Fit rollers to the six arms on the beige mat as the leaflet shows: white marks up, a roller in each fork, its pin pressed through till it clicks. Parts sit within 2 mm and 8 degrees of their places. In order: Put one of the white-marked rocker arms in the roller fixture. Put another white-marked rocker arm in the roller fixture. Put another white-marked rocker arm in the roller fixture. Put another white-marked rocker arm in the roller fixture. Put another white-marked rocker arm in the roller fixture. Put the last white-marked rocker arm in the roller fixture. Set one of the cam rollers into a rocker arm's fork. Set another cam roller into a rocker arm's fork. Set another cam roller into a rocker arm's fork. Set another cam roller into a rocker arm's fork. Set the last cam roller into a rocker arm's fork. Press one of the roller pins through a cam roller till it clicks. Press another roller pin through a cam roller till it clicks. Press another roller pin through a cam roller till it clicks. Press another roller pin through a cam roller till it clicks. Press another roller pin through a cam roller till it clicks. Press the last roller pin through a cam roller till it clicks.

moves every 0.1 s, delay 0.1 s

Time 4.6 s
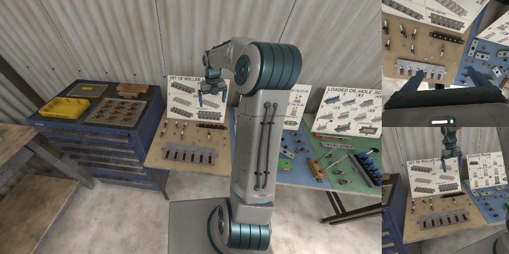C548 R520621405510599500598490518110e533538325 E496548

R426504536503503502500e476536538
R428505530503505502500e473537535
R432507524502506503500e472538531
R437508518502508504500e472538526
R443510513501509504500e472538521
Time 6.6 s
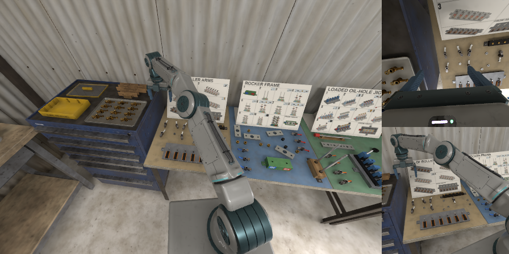C548 R454634424500600500599500484110e502582350 E496548

R499523500500500500460
R499536500500500500460
R500552501500500500460
R500561501
R499564500e505523509
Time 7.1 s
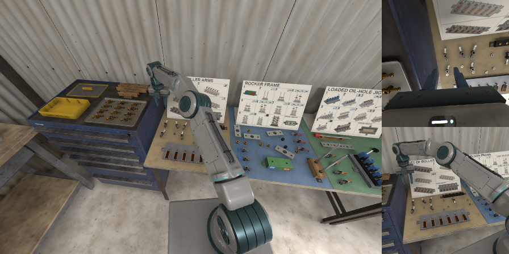C548 R454652424500600500599500484029e504586353 E496548

R498562500e503528509
R499552500500499500500
R500540501
R500525500
R500514500
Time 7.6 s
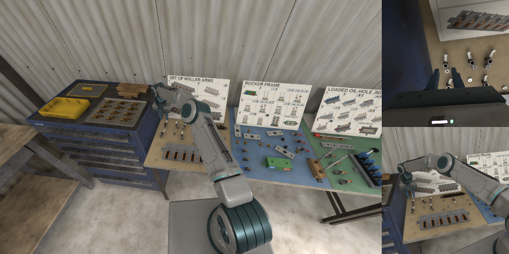C548 R453678424500600499599500485029e504598356 E496548

R500505500
hold
hold
hold
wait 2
R501503500
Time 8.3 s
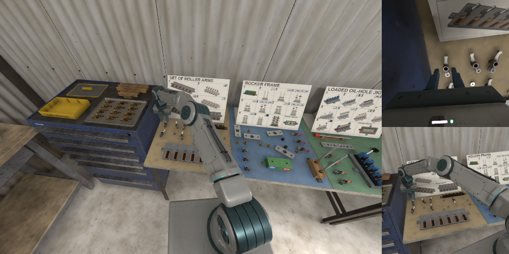C548 R453680424500600500599500485029e504598356 E496548

R501507499
R501511499
R501512499
R501510500
R500507500
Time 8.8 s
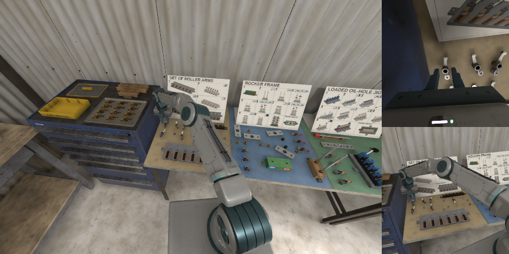C548 R454685424500600500599500485029e504600356 E496548

R500503500501500500500
R500501500501500500482
hold
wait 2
R500499500
R500493499
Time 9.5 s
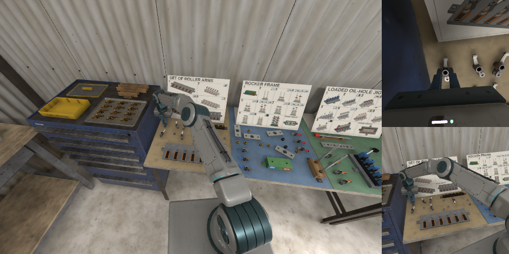C548 R453686424500600500599500485016e504600356 E496548

R501486496
R503477487500501500500
R506474474500502500500
R509479457500503500500
R513489443500503500500e527442485
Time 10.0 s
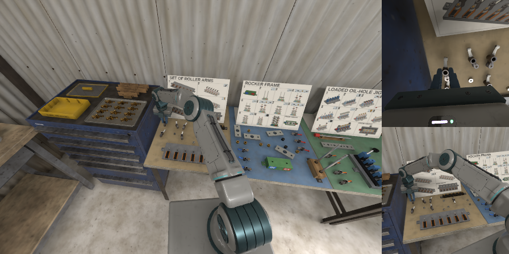C548 R455677417500600501599500483016e511582354 E496548

R515496435499504500500
R516499432499504500500
R515500434499504500500
R513501439499504500500
R511502452499503500500e503476483
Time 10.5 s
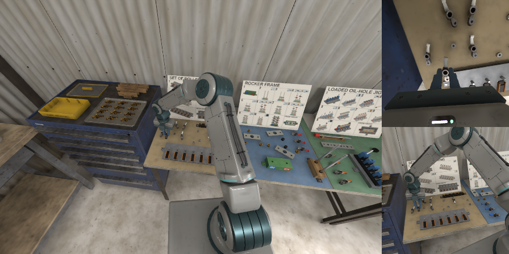C548 R463675384500600501597501476016e518558343 E496548

R508503464499502500490e502484488
R505503478e500491493
R502502487500501500500e499495496
R501502494
hold
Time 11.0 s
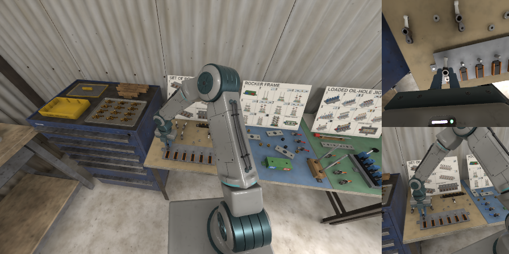C548 R466677370500600500596500473015e519553339 E496548

hold
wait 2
R500501501
R501503501499499500500
R501505500
R501506500
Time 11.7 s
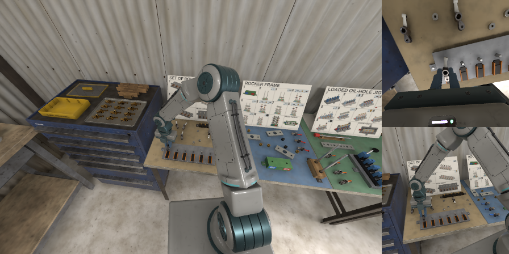C548 R466678370500600499597500474015e519554340 E496548

R500505500
R500505500
R500506500
R500506500
R500506500
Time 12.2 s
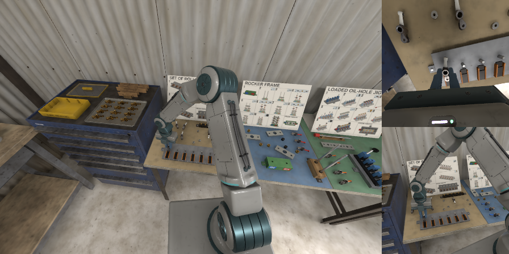C548 R466681370500600499597500474015e518556341 E496548

R500506500
R500505500
hold
hold
hold
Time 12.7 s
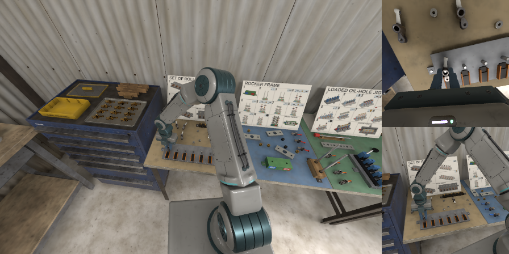C548 R466683370500600499597500474015e517557341 E496548

R501502500500500500510
R500501500
R500497501
R499491503
R496486511500499500500
R490485521500498500504
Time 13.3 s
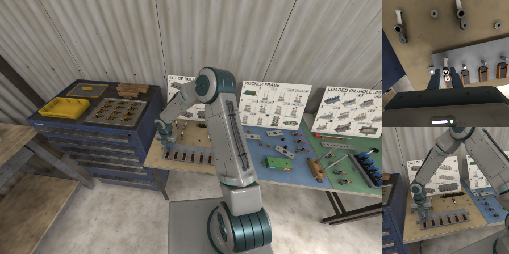C548 R466681371500600499597500474025e518556341 E496548

R483490534500496500500
R478495544500494500500e494528518
R477500548500494500500e491535521
R478502547500494500500e488537519
R482504538500495500500
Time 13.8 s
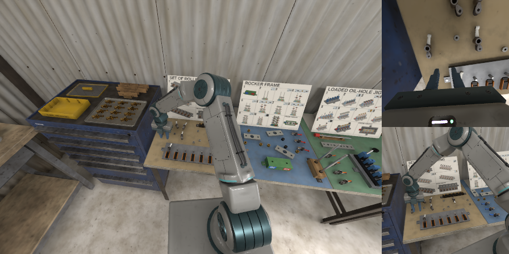C548 R456677390500600499598500482029e514569349 E496548

R486506528
R491507518501498500500
R495506510
R498503504
hold
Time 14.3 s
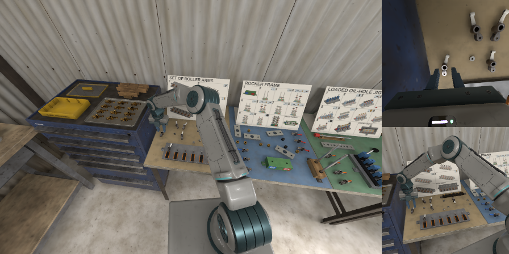C548 R451680402500600499599499487029e510578352 E496548

R500500500
hold
hold
R500503500500499501500
R500507501500498501500
R500511501
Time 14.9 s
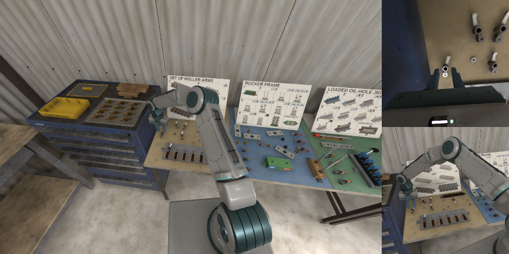C548 R451682402500600499599500488029e510579352 E496548

R500512500500499500500
R500510500
R501506500
R500503500
R500502500500500500482
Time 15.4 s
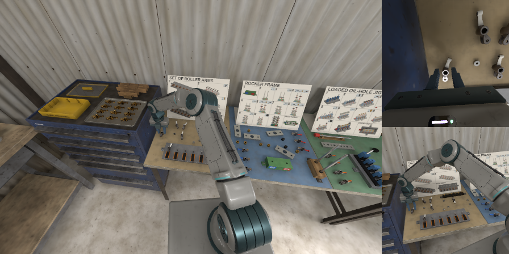C548 R451686402500600499599500489029e509582353 E496548

R500501500
hold
hold
R500499500
R501493499
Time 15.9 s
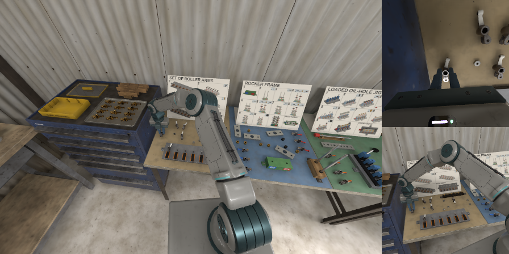C548 R451686402500600499599500489016e509582353 E496548

R503486497
R510477488500499500500
R518473478500497500500
R530478464500496500500e529457485
R539488453500495500500e533457482
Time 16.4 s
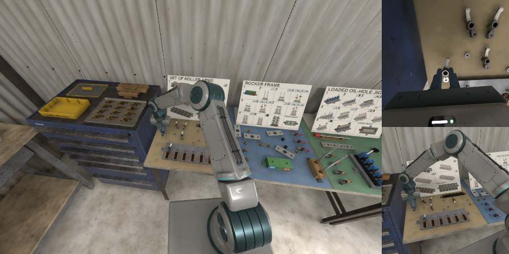C548 R458676394499600500600501492016e517568349 E496548

R543497448499495500500e530460480
R541501450499495499500e524466480
R534504459499496499500e518476484
R526506469499497500490
R516506481500498500500
